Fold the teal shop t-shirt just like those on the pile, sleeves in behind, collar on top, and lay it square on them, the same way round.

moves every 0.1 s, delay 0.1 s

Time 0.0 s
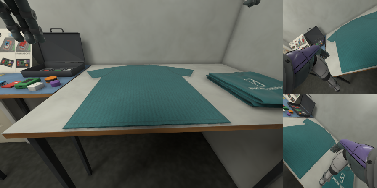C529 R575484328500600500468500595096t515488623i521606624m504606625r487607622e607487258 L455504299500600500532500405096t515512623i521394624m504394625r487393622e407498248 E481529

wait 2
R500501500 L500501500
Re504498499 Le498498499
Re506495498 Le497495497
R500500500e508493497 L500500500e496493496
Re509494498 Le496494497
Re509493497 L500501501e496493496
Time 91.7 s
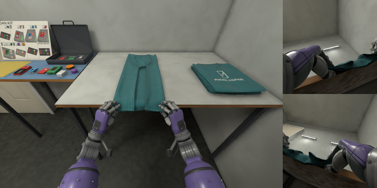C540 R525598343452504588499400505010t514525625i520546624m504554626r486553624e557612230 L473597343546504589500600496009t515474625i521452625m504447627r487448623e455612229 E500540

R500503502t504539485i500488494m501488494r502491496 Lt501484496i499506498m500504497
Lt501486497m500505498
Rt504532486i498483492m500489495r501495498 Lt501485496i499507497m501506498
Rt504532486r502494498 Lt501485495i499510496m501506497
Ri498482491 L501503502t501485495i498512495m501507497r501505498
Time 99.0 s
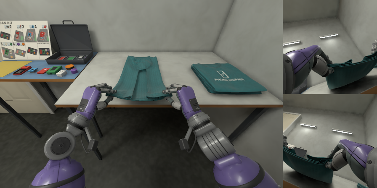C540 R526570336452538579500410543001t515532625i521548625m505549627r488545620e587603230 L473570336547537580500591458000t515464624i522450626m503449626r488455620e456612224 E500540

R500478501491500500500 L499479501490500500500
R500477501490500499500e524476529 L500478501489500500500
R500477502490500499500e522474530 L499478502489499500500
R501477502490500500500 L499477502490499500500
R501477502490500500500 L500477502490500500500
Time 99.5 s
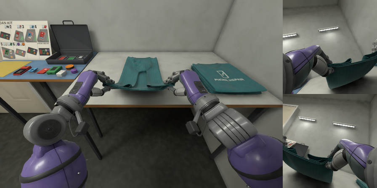C540 R526560337453551572500419558001t515532625i521548625m505549627r488545620e598592244 L472560336546551572501581442000t515464624i522450626m503449626r488455620e464610239 E500540

R500476502490500500500 L500476502490500500500
R501477502490500500500 L500477502490500500500
R501477502490499500500 L500477502490500500500e488483540
R500477503490499500500 L499477502490500500500e478481539
R500477504490500500500 L499477503490500500500e473478538
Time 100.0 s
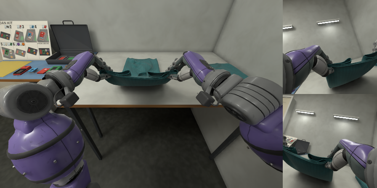C540 R526549337452562562500429571001t515532625i521548625m505549627r488545620e603580258 L473549337547562563501571430000t515464624i522450626m503449626r488455620e462603259 E500540

R500476504490500500500 L499477504490500500500e472475537
R500477504490500500500 L500477505490500500500e473471535
R500477506490500500500 L500477506490500500500e474469533
R500477507490500500500 L500476506491500500500e475466530
R500477507491500499500t504536484 L499477507491501500500e477465527
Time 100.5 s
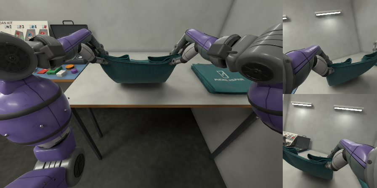C540 R526537340452573548500445583001t515532625i521547625m505549627r488545620e601568272 L472537339547573550501556417000t515464624i522450626m503449626r488455620e448589277 E500540

R501478507491500499500 L499477507491501500500e479465524
R500480507492500500500 L500481507492500500500e481468518
R500482507493500500500 L500482506493500500500e482470514
R500485506494500500500 L500485505494500500500e486475511
R500488505495500500500 L500488505495500500500e489480508
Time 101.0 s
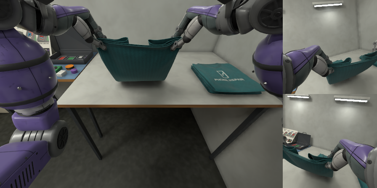C540 R526527343453580537499458591001t515532625i521547625m505549627r488545620e596556282 L472527342547580538501543410000t515464624i522450626m503449626r488455620e437573288 E500540

R500491504496500500500 L500491504496500500500e492484506
R500493502497500500500 L500493503497500500500e493488504
R500496501 L500496501
hold
hold
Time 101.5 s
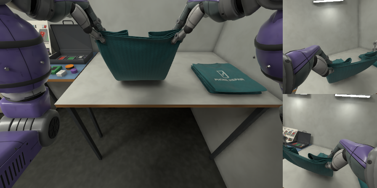C540 R526523344453582532499463593001t515532625i521547625m505549627r488545620e594551286 L472523343547582533501537407000t515464624i522450626m503449626r488455620e433565291 E500540

hold
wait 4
B505500500
B516500500
B530499500
R500502504499500500500 B544499500
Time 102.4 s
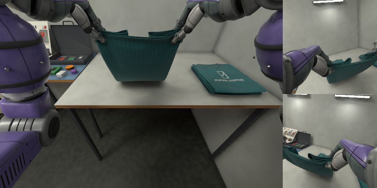C540 R526523344453582533499462593001t515532625i521547625m505549627r488545620e594551287 L472523343547582534501538408000t515464624i522450626m503449626r488455620e433565292 E500540

B555499500
B561499500
R500501501 B563499500
B563499500
B558500500
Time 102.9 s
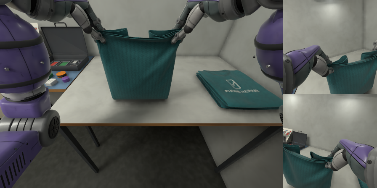C540 R526523344453582532499463593001t515532625i521547625m505549627r488545620e594551290 L472523343547582534501538407000t515464624i522450626m503449626r488455620e433565295 E500540

B550500500
B540499500
B528499500
B513500500
hold
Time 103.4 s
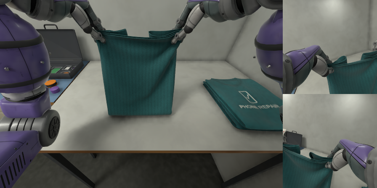C540 R526523344453582532499463593001t515532625i521547625m505549627r488545620e594551285 L472523343547582533501537407000t515464624i522450626m503449626r488455620e433564290 E500540

hold
hold
hold
hold
hold
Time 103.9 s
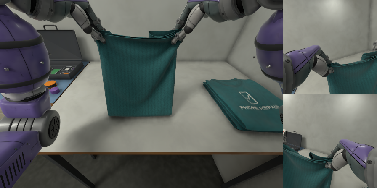C540 R526523344453582532499463593001t515532625i521547625m505549627r488545620e594551286 L472523343547582534501538407000t515464624i522450626m503449626r488455620e433565291 E500540

hold
hold
R500502504499500500500 L500502504499500500500
R500504509497500500500 L501504509497500500500e494496500
R501506516495500500500 L501506516495500500500e490492500
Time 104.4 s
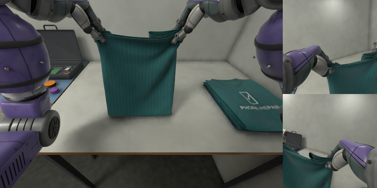C540 R526523345453582532499463593001t515532625i521547625m505549627r488545620e593551286 L472523344547582533501537407000t515464624i522450626m503449626r488455620e433565291 E500540

R501508520493500500500 L500508520493500500500e493491501
R501511522492500500500 L501510523492500500500
R501512524492501500500 L502512524492500500500
R501513524493501500500 L502513524492500500500
R501513523493500500500 L500514523493500500500
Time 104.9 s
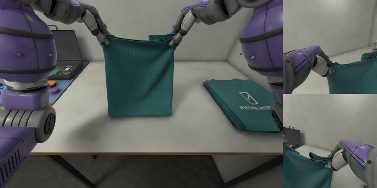C540 R526528354453585522499475597001t515532625i521547625m505549627r488545620e589550289 L473528354547586523500525403000t515464624i522450626m503449626r488455620e431561292 E500540

R501515521493500500500 L500515522493499500500
R501516521494500500500 L501516522494499500500
R500516520494500500500 L501516521494500500500
R500517520494500500500 L501517520494500500500
R501517519494501499500 L500517518494500500500
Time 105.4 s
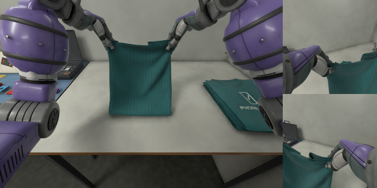C540 R527535364453587512499486599001t515532625i521547625m505549627r488545620e584549292 L473535364547588513501514401000t515464624i522450626m503449626r488455620e434558294 E500540

R501516517495501499500 L500516517495499500500
R500513513496500500500 L500513513496499500500
R500509508 L500510509
R501505504499500500500 L500505504499500500500
L500502501
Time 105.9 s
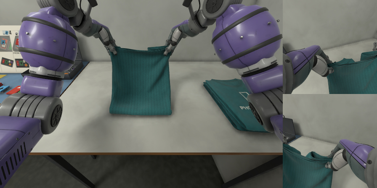C540 R527544373453588503499496600001t514532625i521547625m505549627r488545620e579548294 L473544372547588504501504400000t515464624i522450626m503449626r488455620e437556295 E500540

hold
hold
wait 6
R500500499 L500500498 B501500500
R500500497 L500500497 B503500500
R500500495 L500500495 B505500500
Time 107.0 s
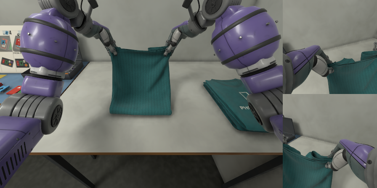C540 R527544373453588503499496600001t514532625i521547625m505549627r488545620e579548294 L473544372547588504501504400000t515464624i522450626m503449626r488455620e437556295 E500540

R500500494 L500500494 B506500500
R500500492 L500500493 B508500500
R500500490 L500499491 B509500500
R500500490 L500500490 B511500500
R500500489 L500500488 B512500500
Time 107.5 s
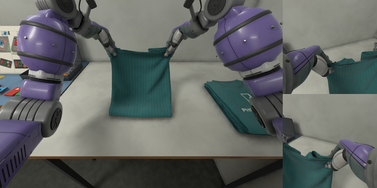C540 R527544369453588503499496600001t514532625i521547625m505549627r488545620e581550293 L473544369547588504501504400000t515464624i522450626m503449626r488455620e436558295 E500540

R500500487 L500500487 B513500500
R500500486 L500500486 B514500500
R500500485 L500500485 B515500500
R500500485 L500500485 B516500500
R500501484499500500500 L500500484 B516500500
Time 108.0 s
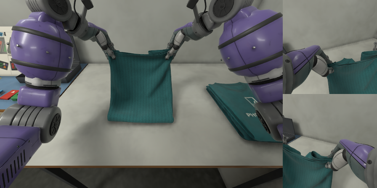C540 R527544362453588503499496600001t514532625i521547625m505549627r488545620e584552291 L473544362547588504501504400000t515464624i522450626m503449626r488455620e434562293 E500540

R500500483 L500500483 B517500500
R500500483 L500500483 B517500500
R500499483 L500500483 B517500500
R500500483 L500500483 B517500500
R500499482e510501494 L500499483 B517500500
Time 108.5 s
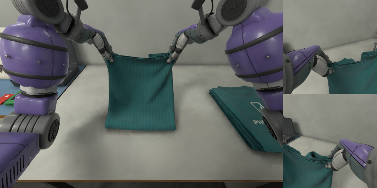C540 R527544354453588503500496600001t514532625i521547625m505549627r488545620e588555288 L473544353547588504501504400000t515464624i522450626m503449626r488455620e432566290 E500540

R500500483 L500500483 B517500500
R500500484 L501501484 B517500500
R500500485 L500500484 B516500500
R500500485 L500500485 B515500500
R500500486 L500500486 B514500500
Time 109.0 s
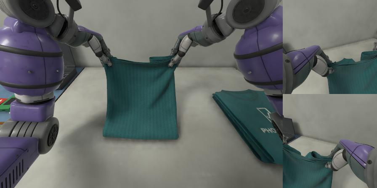C540 R527544345453588503500496600001t514532625i521547625m505549627r488545620e592556285 L474544345547588504501504400000t515464624i522450626m503449626r488455620e431569289 E500540

R500500487 L500499487 B513500500
R500500489 L500499489 B512500500
R500500489 L500500490 B511500500
R500500491 L500500491 B509500500
R500500493 L500500492 B507500500
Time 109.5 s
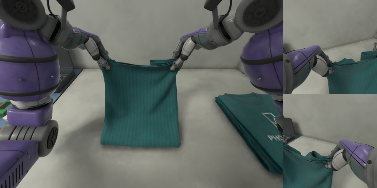C540 R527544338453588503500496600001t514532625i521547625m505549627r488545620e594557283 L474544338547588504501504400000t515464624i522450626m503449626r488455620e431570288 E500540

R500499494 L500500493 B506500500
R500499495 L500500496e495500498 B505500500
R500500497 L500500498
hold
hold
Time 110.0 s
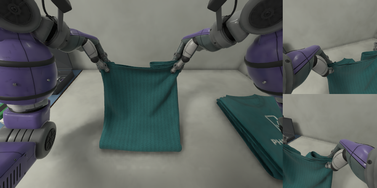C540 R527544336453588503500497600001t514532625i521547625m505549627r488545620e595557282 L474544335547588504501504400000t515464624i522450626m503449626r488455620e430571287 E500540

hold
hold
hold
hold
R500500500 L500500500
R500503503499500500500 L500503503499500500500
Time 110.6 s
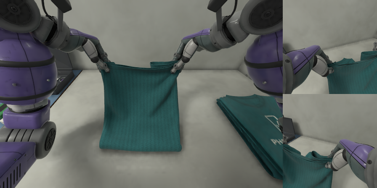C540 R527544336453588503499497600001t514532625i521547625m505549627r488545620e595557283 L474544335547588504501504400000t515464624i522450626m503449626r488455620e430571287 E500540

R500506506498500500500 L500506506498500500500e493499498
R500510510497500500500 L500510510497500500500e488497497
R500514513496500500500 L500513513496500500500e486496496
R501518517495500500500 L501518516495500500500e486496496
R501519519494500500500 L500520518494500500500e487495497
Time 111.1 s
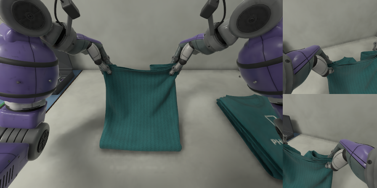C540 R527549340453588498499502600001t514532625i521547625m505549627r488545620e594558283 L474549340546589499501498400000t515464624i522450626m503449626r488455620e426570286 E500540

R501520519494500500500 L500521519494500499500e490495498
R500521518494500500500 L500520519494499499500e497497500
R501521518494500500500 L500520518494499500500
R501521518494500500500 L501521518494500500500
R501521518494500500500 L501522518494500500500
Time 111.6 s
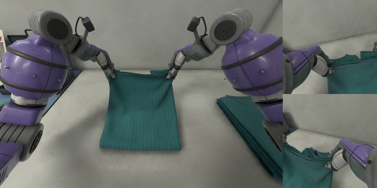C540 R528560349453587488499513599001t514532625i521547625m505549627r488545620e590560285 L474560349547588489501487401000t515464624i522450626m503449626r488455620e423568285 E500540

R500522517494500500500 L500522517494500500500
R500522517493500500500 L500521516493500500500
R500522517492501500500 L500522516492500500500
R501522517492501500500 L500523517492499500500
R501523516493500500500 L501523516493499500500
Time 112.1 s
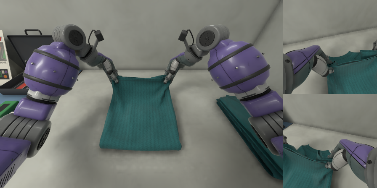C540 R528571358453585476499526596001t514532625i521547625m505549627r488545620e584561288 L474571357547585477500474404000t515464624i522450626m503449626r488455620e427567288 E500540

R500521514493500499500 L501521514493500500500
R500518512494500499500 L500518512494500500500
R500513509496500500500 L500513509496500500500
R500509506497500500500 L500509506497500500500
R500504503 L500505503
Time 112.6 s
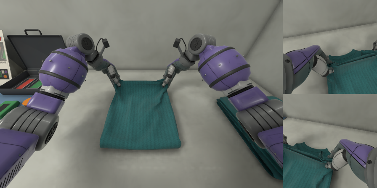C540 R528580364453582467499537593001t514532625i521547625m505549627r488545620e578559292 L474580363547582468500463407000t515464624i522450626m503449626r488455620e432565291 E500540

R500502501
hold
hold
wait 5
R500502501499500499500 L500502501499500501500
R500505502498500499500 L500505502498500502500
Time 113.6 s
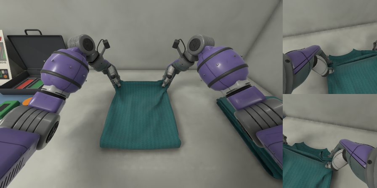C540 R528581364454582466499537593001t514532625i521547625m505549627r488545620e577559292 L474581364548582467500462407000t515464624i522450626m503449626r488455620e433564291 E500540

R499507504497499498500 L501507504497501503500
R500508504496499498500 L500508504496501503500
R500509504495499497500 L500509504495501503500
R500509504496499497500 L500508504496501503500
R499508503497499497500 L501507503497501502500
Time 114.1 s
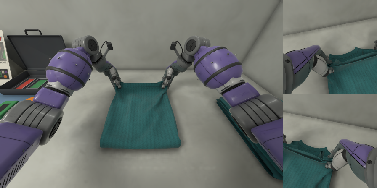C540 R528585366457581461499543590001t514532625i521547625m505549627r488545620e573557294 L474585365543581462501457410000t515464624i522450626m503449626r488455620e436561293 E500540

R500505502498499498500 L500506502497500502500
R500503501498500499500 L500504501
L500501501
hold
hold
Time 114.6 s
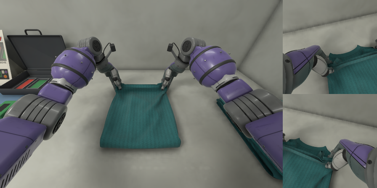C540 R528587366459581457500547588001t514532625i521547625m505549627r488545620e569555296 L474587366541581458502453412000t515464624i522450626m503450626r488455620e438558295 E500540

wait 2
R500500501501500500500t504532487i498486493m499491494r500502500 L500500500502501500500t503474489i497517492m501508495r499497501
R500499502503499500500t502516494i500503500m499504497r499508501 L500499501503501501500t501489496i499502498m501496498r499492501
R500498502505499499500t501497499i500516502m500514499r499525503 L500499502505501501500t500508500i500484500m501486500r499481502
R500498502506499498500t501488500i500522501m500521500r499528503 L501499502506501501500t499515501i499480500m501483500r499479501
R499499502507499498500t500483501i499521499m501518500r500519500 L500499502506501501500t499519501i499482500m500486499r500485501
